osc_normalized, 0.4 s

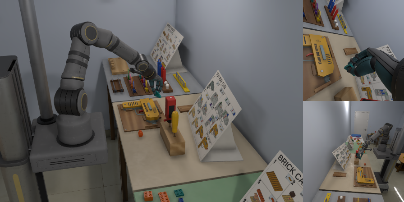R 453 316 190, 0 0 -100, 85 53 0, 3, tips 13 32 104, 20 47 105, 6 48 105. Base. Camera 146 -1109 901, 17 87 -46, 98 -20 -1

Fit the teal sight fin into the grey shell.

[-0.141, 0.102, -0.064, -0.002, 0.000, -0.030, 1.00, 0.007, -0.004, 0.004, 0.000, 0.000, 0.000, 0.000, 0.000, 0.000, 0.000, 0.000, 0.000]
